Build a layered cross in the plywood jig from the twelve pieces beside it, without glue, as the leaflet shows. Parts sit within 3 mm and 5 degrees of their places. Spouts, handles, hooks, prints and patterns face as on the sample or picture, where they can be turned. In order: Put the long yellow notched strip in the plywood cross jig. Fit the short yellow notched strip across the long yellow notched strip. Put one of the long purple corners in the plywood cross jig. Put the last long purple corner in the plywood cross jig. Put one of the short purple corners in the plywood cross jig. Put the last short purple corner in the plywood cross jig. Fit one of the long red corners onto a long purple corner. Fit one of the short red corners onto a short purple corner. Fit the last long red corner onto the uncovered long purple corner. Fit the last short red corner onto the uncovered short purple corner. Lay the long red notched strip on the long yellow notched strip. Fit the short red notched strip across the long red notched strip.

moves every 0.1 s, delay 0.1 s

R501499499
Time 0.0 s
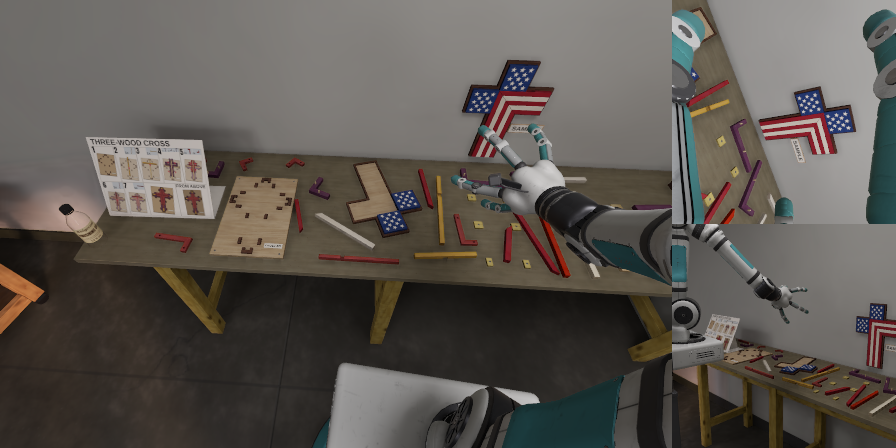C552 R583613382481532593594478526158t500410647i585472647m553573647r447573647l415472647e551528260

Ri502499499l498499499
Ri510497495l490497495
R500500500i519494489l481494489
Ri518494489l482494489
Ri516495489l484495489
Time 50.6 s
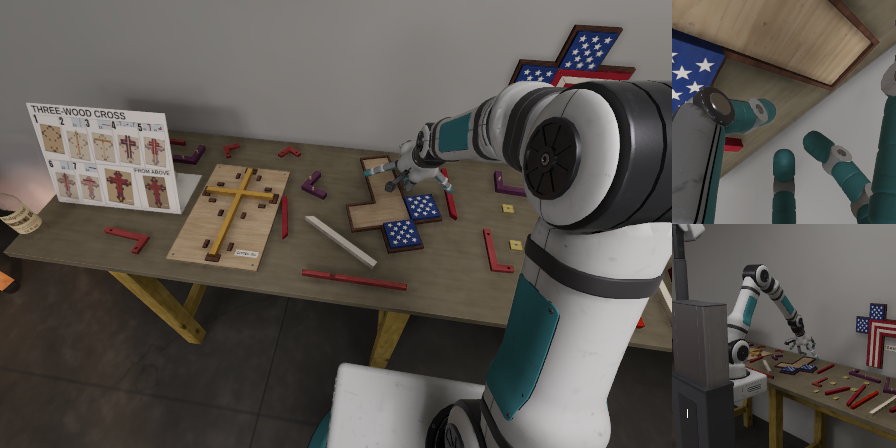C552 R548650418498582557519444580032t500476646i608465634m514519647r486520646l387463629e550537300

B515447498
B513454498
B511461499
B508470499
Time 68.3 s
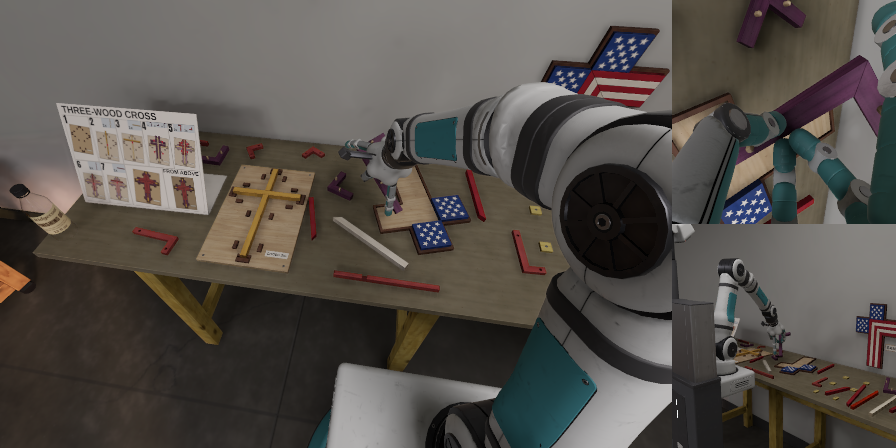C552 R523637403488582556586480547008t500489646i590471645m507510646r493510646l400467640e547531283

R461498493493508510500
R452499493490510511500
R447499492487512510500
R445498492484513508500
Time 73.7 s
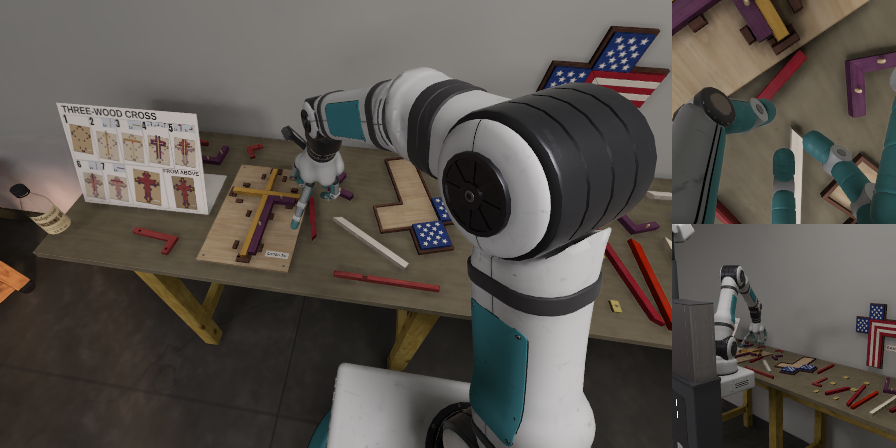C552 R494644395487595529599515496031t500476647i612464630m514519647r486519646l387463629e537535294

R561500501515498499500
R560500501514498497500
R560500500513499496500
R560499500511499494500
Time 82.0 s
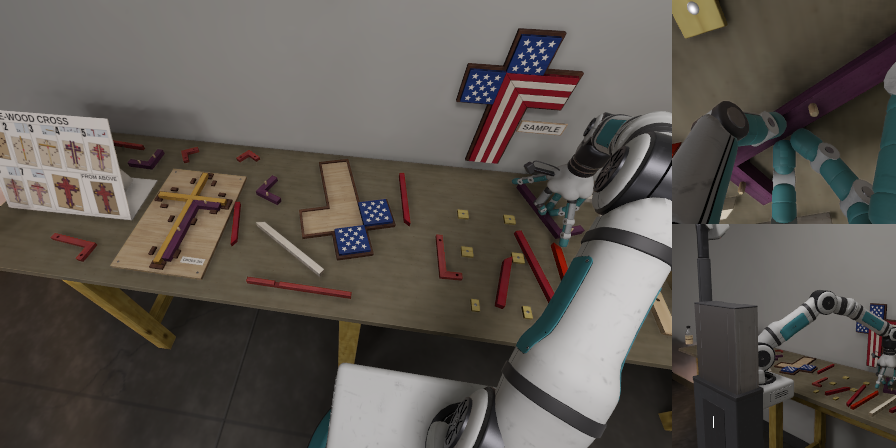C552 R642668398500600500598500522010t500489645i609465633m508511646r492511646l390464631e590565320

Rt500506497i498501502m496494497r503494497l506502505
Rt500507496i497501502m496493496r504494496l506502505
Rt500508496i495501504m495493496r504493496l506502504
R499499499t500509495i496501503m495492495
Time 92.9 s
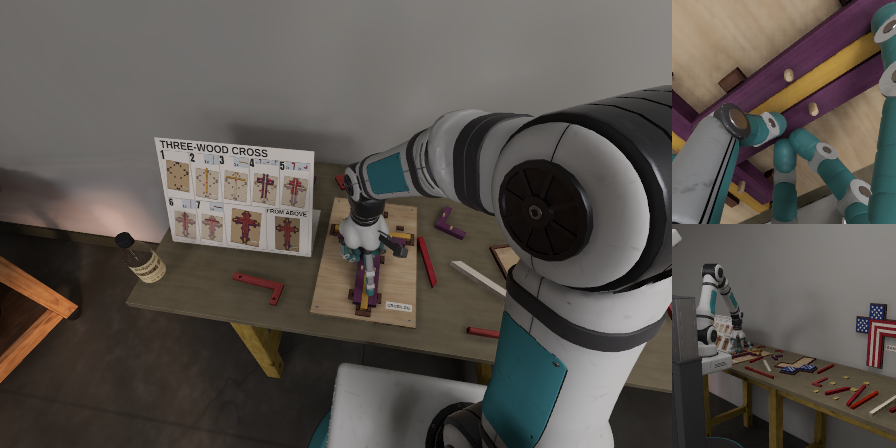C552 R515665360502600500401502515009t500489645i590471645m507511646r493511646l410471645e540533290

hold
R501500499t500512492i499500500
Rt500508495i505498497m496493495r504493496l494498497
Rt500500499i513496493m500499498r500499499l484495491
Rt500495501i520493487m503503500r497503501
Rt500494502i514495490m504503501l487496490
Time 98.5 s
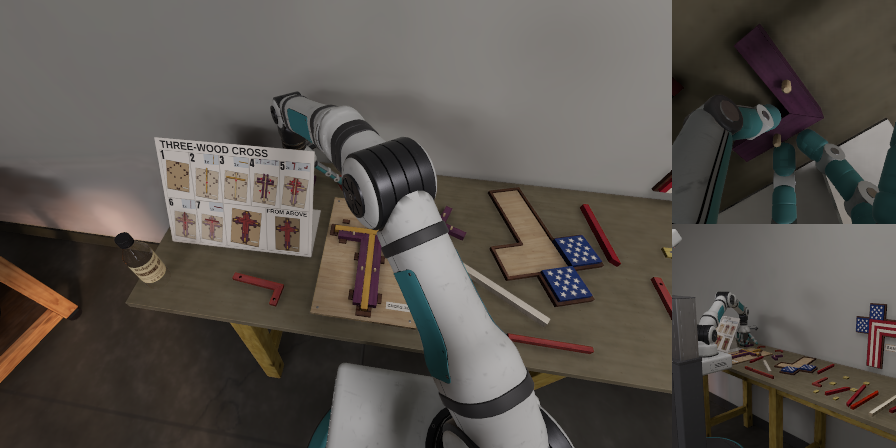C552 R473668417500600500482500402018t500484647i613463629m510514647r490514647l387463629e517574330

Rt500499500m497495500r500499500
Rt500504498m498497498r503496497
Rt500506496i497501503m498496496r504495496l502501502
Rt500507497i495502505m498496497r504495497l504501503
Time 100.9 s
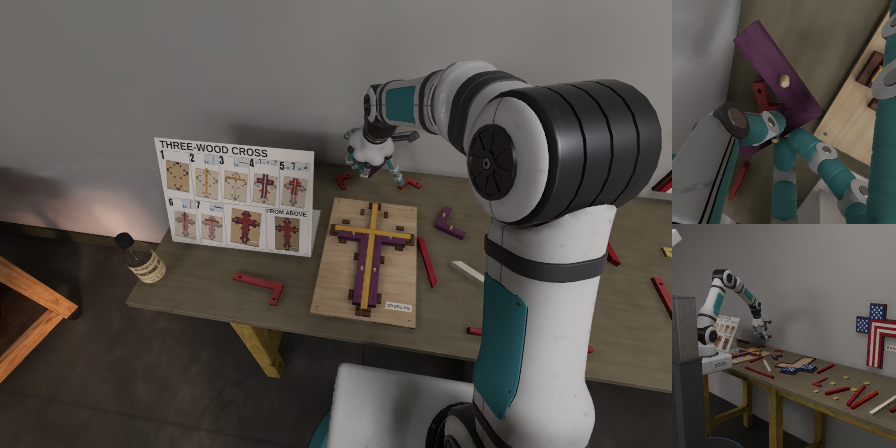C552 R523644415492592539423519439008t500488646i600468640m507510646r494510646l410471645e545538301

R526498475491528508500
R513501473485527507500
R503503472481526505500
R496506470479525503500
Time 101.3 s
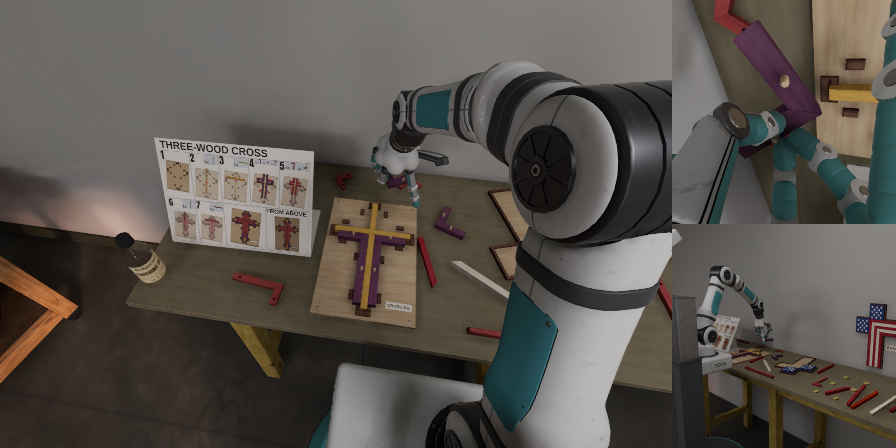C552 R533644405495596528403503475008t500488646i600468640m507510646r494510646l410471645e547536298

R490510468480524502500
R488520470484521501500
R488529474488517500500
R493529484494510499500
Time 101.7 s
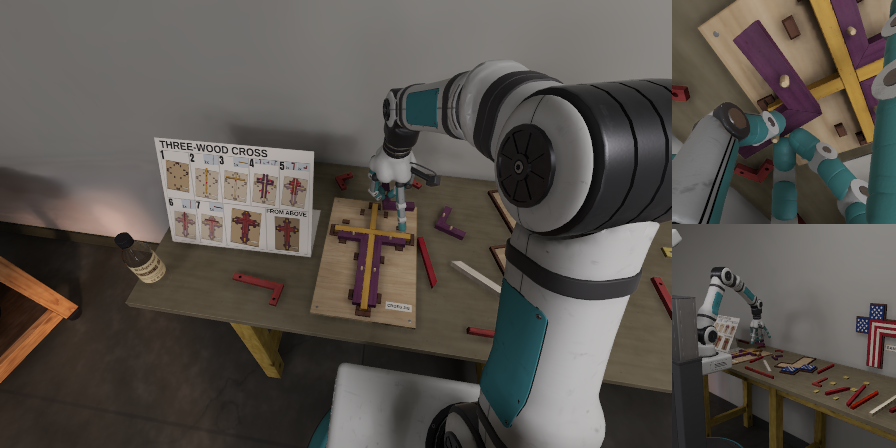C552 R529651391498600503400498508008t500488646i600468640m507510646r494510646l410471645e544539302

R498523494
R501512498
R501504499
hold
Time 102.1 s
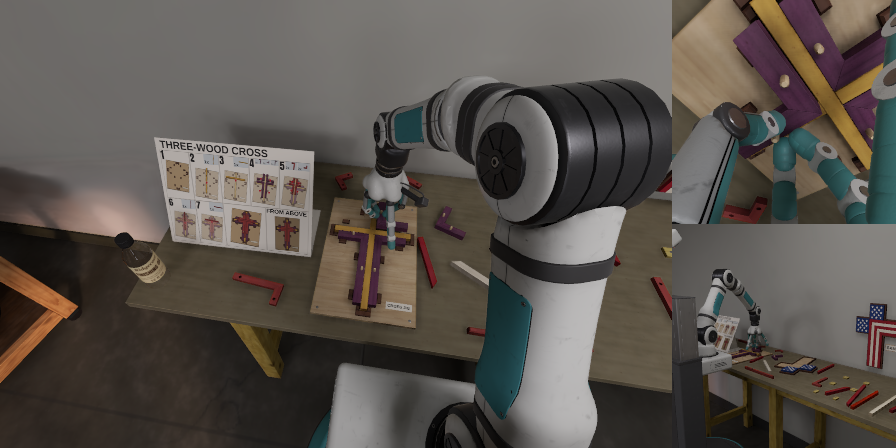C552 R528660388499600500401499514008t500488646i600468640m507510646r494510646l410471645e543540305

hold
R500500500499500500500
R500502501498500499500
R500503501
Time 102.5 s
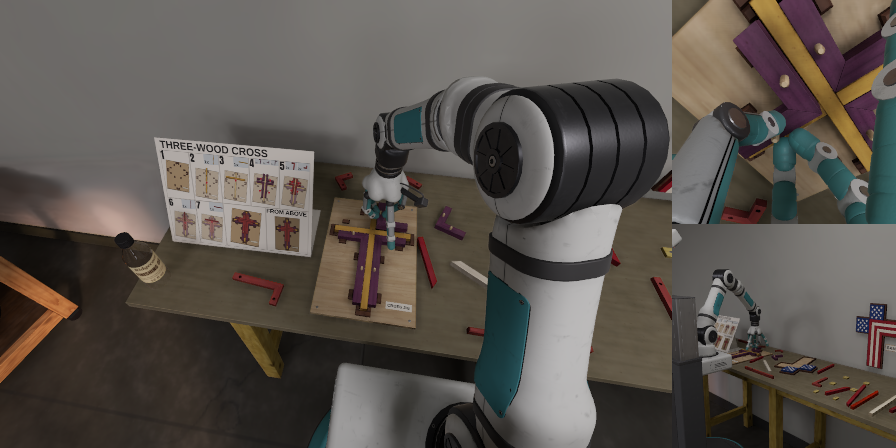C552 R528661389500600499401500514008t500488646i600468640m507510646r494510646l410471645e543541306

R500503500
R501504498
R500504498
R500504499
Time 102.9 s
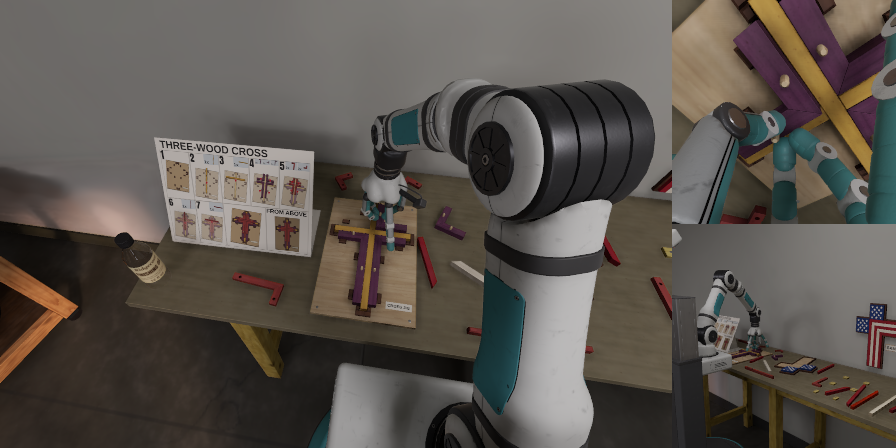C552 R528663389500600498401501514008t500488646i600468640m507510646r494510646l410471645e543542307

R500503499
R501503499
R501502499
R501501499
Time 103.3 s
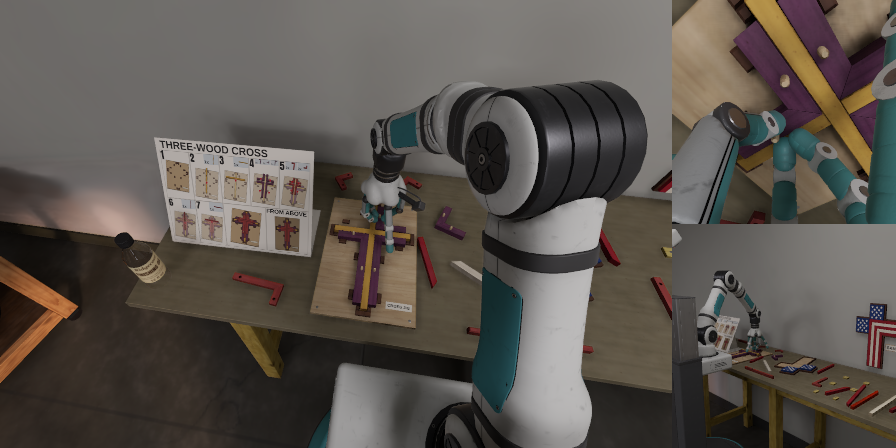C552 R528665389500600498401501514008t500488646i600468640m506510646r494510646l410471645e543542308

hold
hold
Rt500512492i501500499m494492494r506491493l499500499
Rt500505496i504498497m498496497r502496497l490497494
Rt500498500i508497494m502502500r498502500l487496492
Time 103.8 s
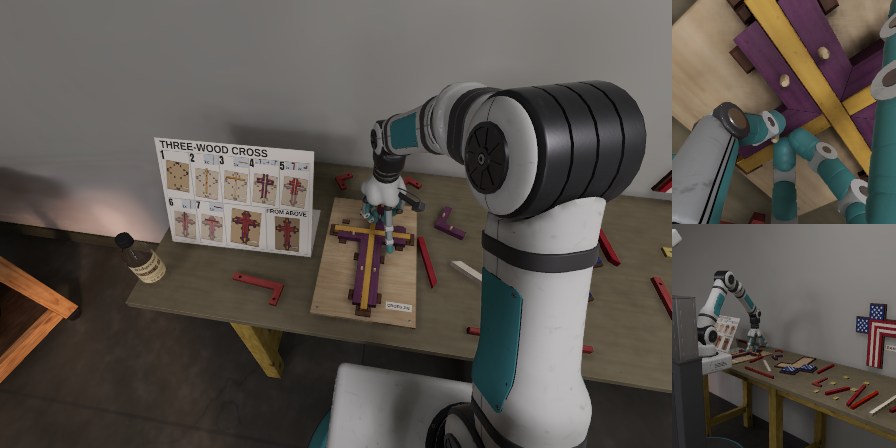C552 R528665389500600499401501514008t500488646i600468640m506510645r493510646l408470643e543542308

Rt500495501m504504501r497504501l482494488
Rr497504501l485495489
Ri504499497m502503501r497504501
Ri504499497
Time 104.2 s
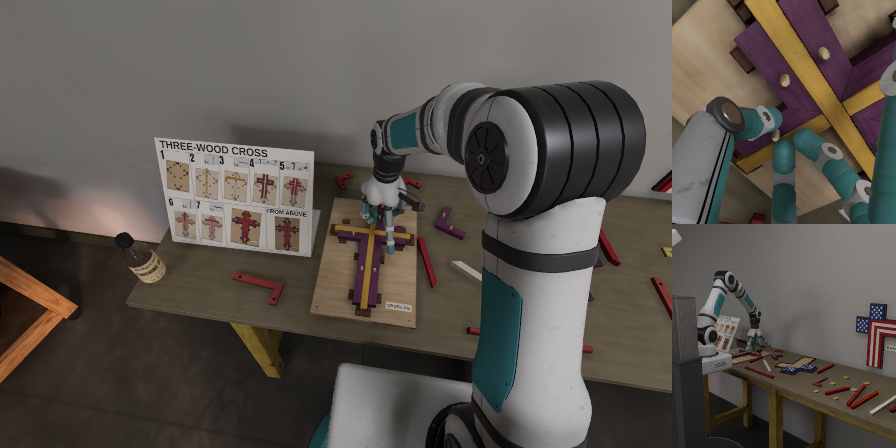C552 R528665389500600499401501514017t500483647i607465635m510513646r491512646l389464631e543542308

Ri504499496r498503501
Ri504499496l499500499
Rm500501501
Rr499502502
R500494499
R500486499
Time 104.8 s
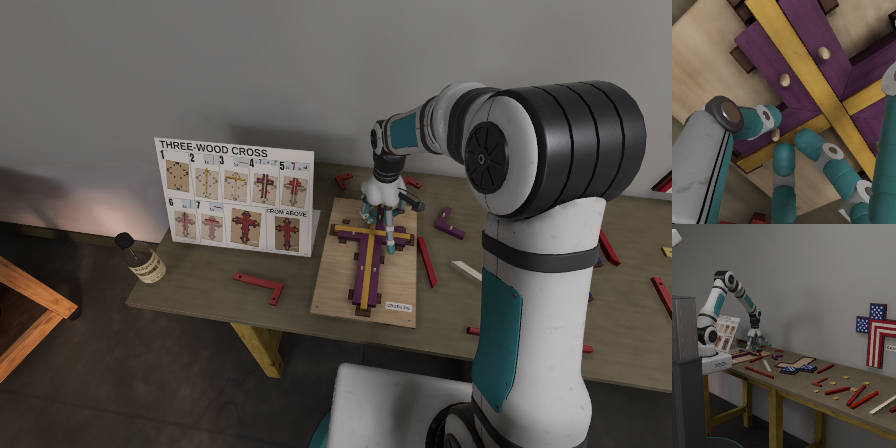C552 R528664389500600499401501514019t500483647i608465634m510514647r490514647l387464629e543542308

R507476499502496500500r500499500
R518470500505488501500
R528472499510481501500t500497500m502502500r499501499
R534481498514476499500t500494500m504505500r497505499
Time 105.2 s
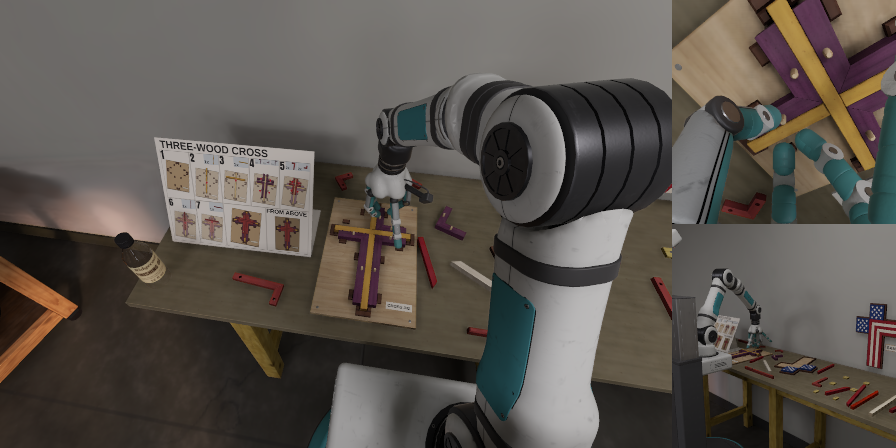C552 R532654389499600504400499502019t500483647i608465634m510514647r489515647l387464629e546537299

R538489497515474496500
R540493497514473494500
R541496496508471493500
R541498496499471492500
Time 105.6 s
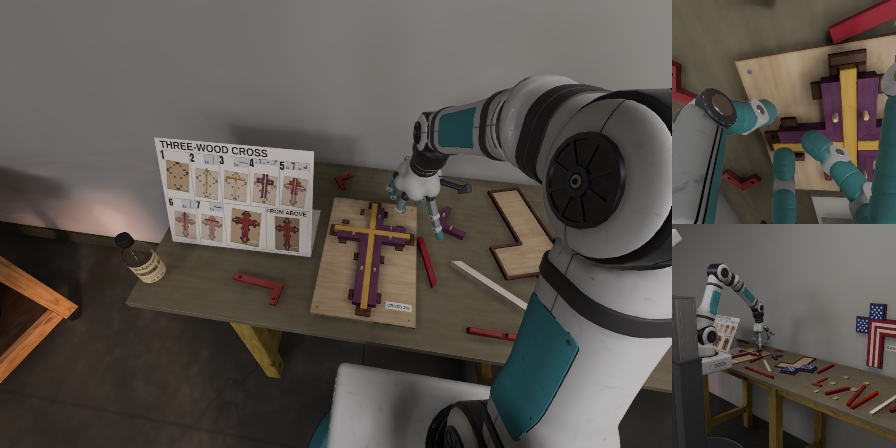C552 R549650389499597524407508464031t500477647i608465634m513519647r486519647l387464629e551532289

R540502496492471492500
R538505495487472494500
R535511493485474497500
R532518493487476499500
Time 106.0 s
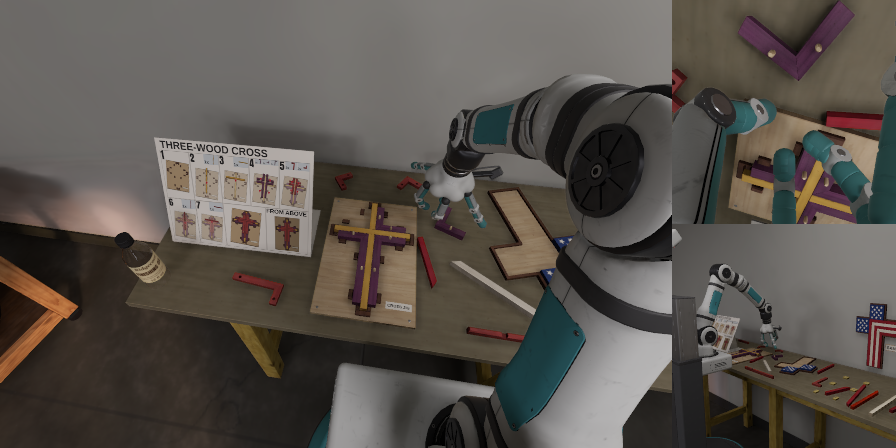C552 R565652387500599511431508428031t500477647i608465634m514519647r486520647l387464629e556536297

R524522494491482499500
R511522496
R502516498
R500508499500500500500
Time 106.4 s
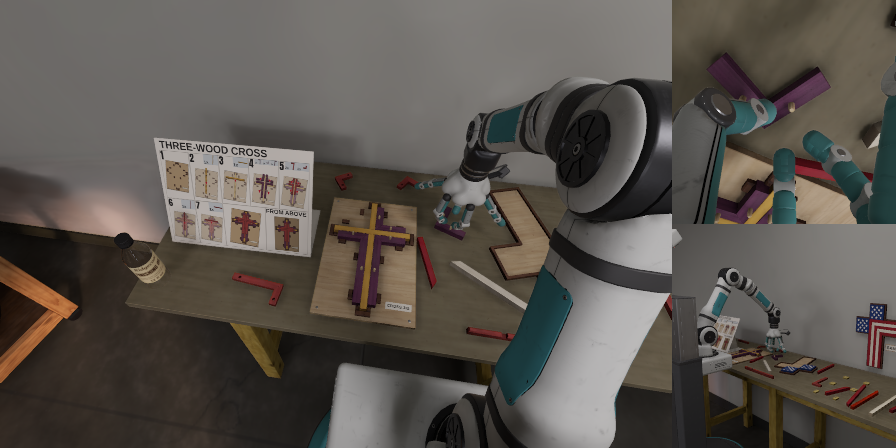C552 R573661385500600499448500415031t500477647i608465634m514519647r486520647l387464629e559539304

hold
hold
hold
R500504499501500500500
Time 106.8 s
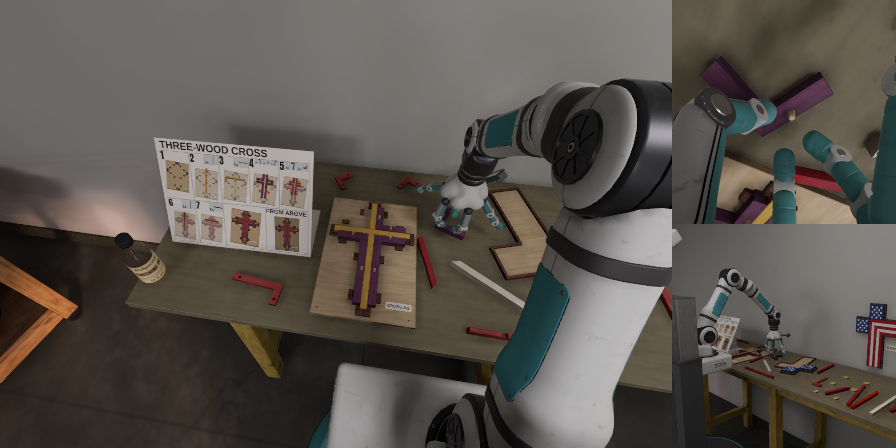C552 R573662385500600499448500415031t500477647i608465634m514519647r486520647l387464629e559540304

R500510499
R500512498
R500510499
R500506499
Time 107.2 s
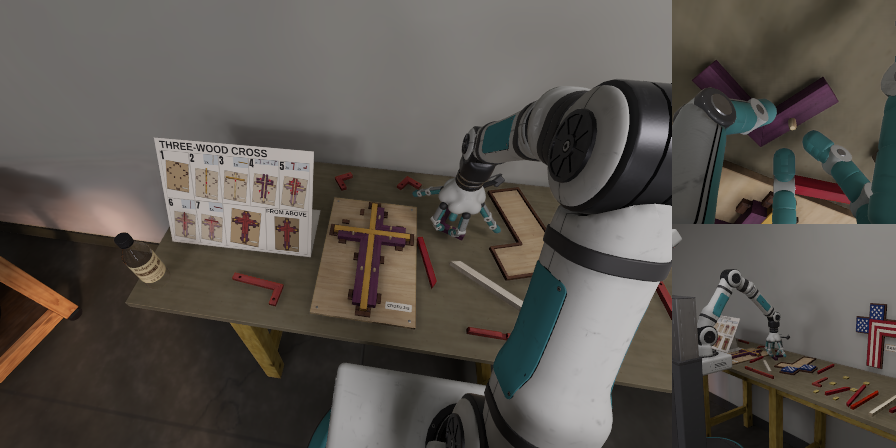C552 R573667385500600500448500415031t500477647i608465634m514519647r486520647l387464629e559541306

R500504499
hold
R501500499
Rt500502500i505498495m499498500r501498500
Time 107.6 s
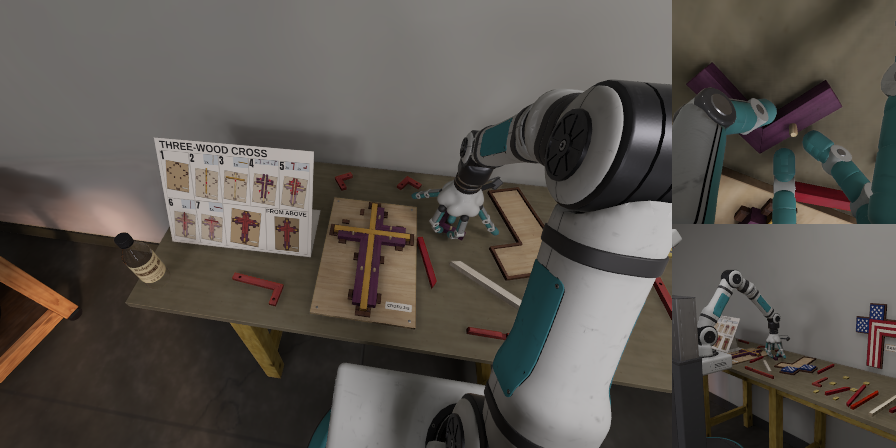C552 R573668385500600500448500415031t500477647i608465634m514519647r486519647l387464629e559541307

Rt500505500m497495500r503496500
Rt500505500r503496500
Rt500505500m496495500r503496500
Rt500505500m496495500r503495500
Rt500505500m496495499r503495500
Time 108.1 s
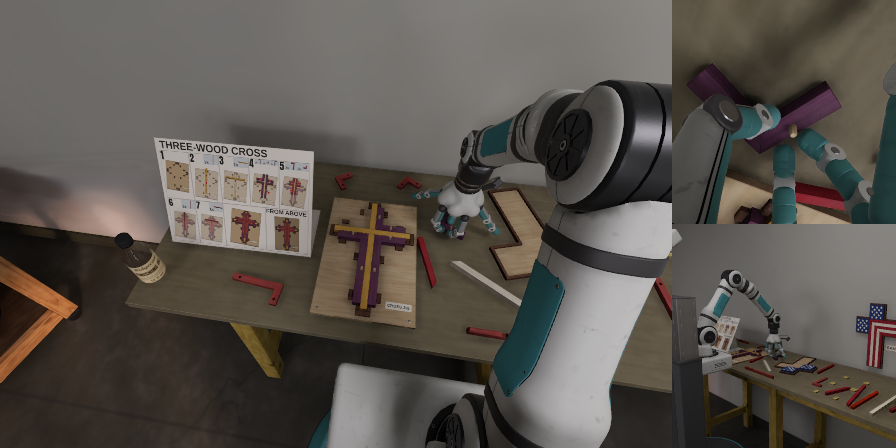C552 R573668385500600500448500415020t500483647i609465633m510514647r489515647l387464629e559541307

Rt500500499m499499499r503495500
Rt500502499m498497498r501499499
Rt500507496i502499498m497494497r503496497l502501502
Ri501500499l505501504
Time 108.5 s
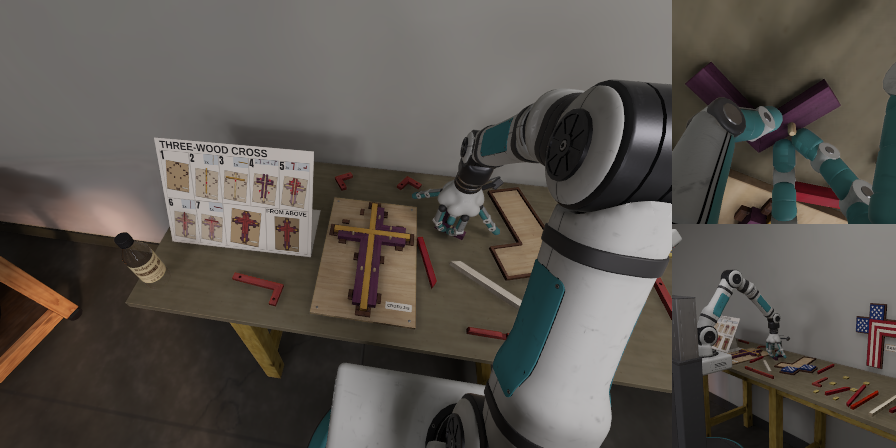C552 R573668385500600500448500415012t500485646i609465633m507511646r492512646l387464629e559541307

Ri500500499m497495498l505501505
Ri499500500m497496497r502497498l506502505
Rt500504498m497495497l506502505
Rt500505497i501500499m496494496r503496497
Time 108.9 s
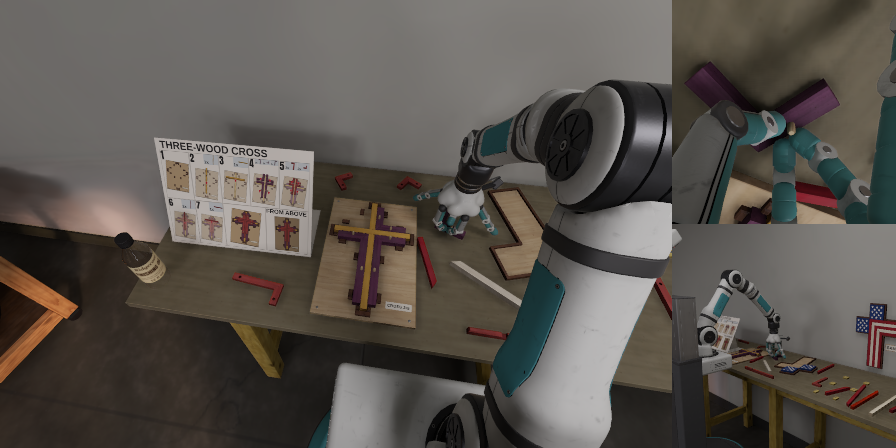C552 R573668385500600500448500415009t500488645i604466637m507510646r493510646l394466635e559541307

Rt500506497i501500499r503495497l504501503
hold
R500499499t500508496i501500499m495492495r504494496l503501502
R500496499t500509495r505493495l504501502
R501489499i502499499m494491494l504501503
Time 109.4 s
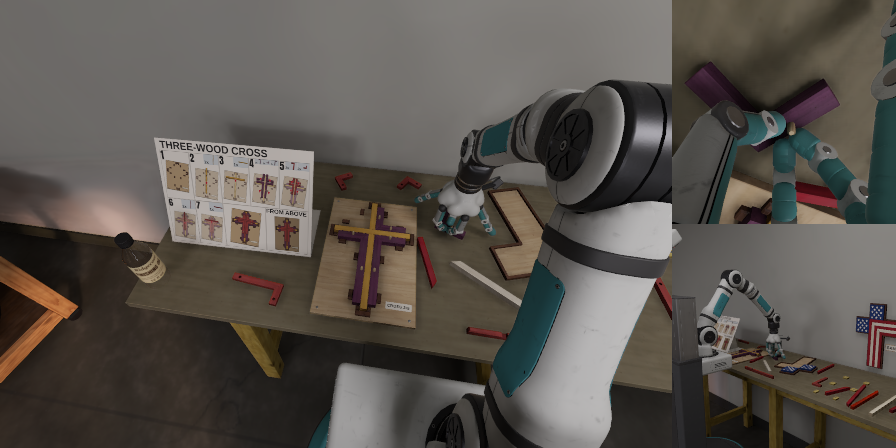C552 R573668385500600500448500415009t500488645i601467639m507510646r493510646l399467638e559541306

R501481499500501500500t500510494r505492495l505502503
R499467500501505500500t500511493i501499499m494490493r506492494l505502503
R496457501502510500500
R492461501504519500500t500513493i498501502m493489493r506491494l504501502
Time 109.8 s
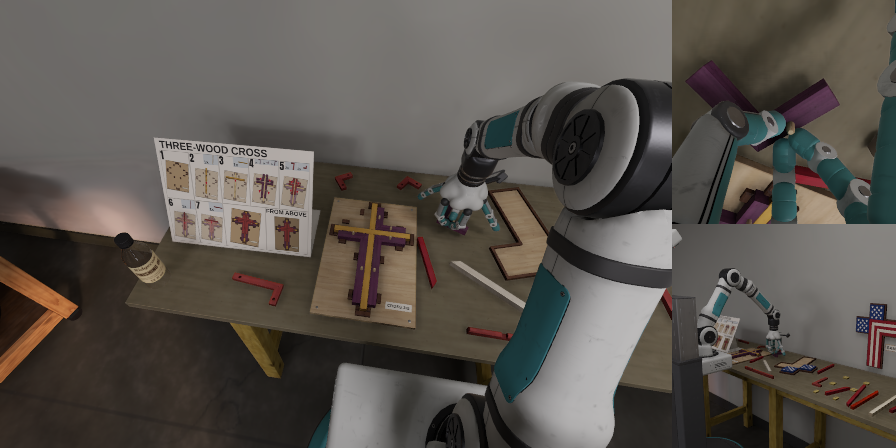C552 R572658385500600501444501417008t500488645i602467639m506510646r493510645l405469642e558537299

R490472501506526501500i497501502l504501502
R489482502508530502500
R488487502510530502500t500513492i500501500l504501502
R488490501511529503500
